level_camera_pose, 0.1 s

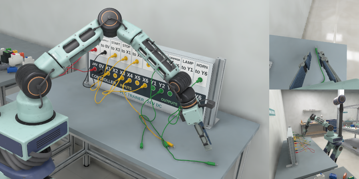R 330 701 1080, 48 87 -8, -19 1 -98, 27. Base. Camera 796, 2 41 91, 100 -6 0
R583675520548587492481501402027 B500500500

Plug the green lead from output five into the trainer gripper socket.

R586683518549587491479501402027
